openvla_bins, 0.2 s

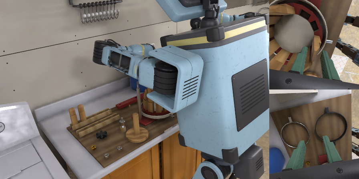R 386 -218 1415, 8 91 41, 63 27 -73, 38. L 160 31 1180, 9 90 42, 61 29 -73, 30. Base. Camera 679, -8 -91 -42

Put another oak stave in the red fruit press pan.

128 128 128 128 128 128 89 108 98 120 128 128 128 79 128 128 128
